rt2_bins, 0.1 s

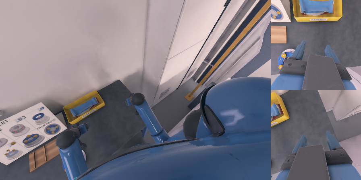R 463 -144 221, 50 3 -86, 4 -100 0, 70. L 396 230 222, 50 2 -87, 5 -100 0, 70. Base. Camera 97 -28 896, 54 -22 -81, -38 -92 0

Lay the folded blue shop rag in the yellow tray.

1 128 128 128 128 128 128 65 128 128 128 128 128 128 64 128 128 128
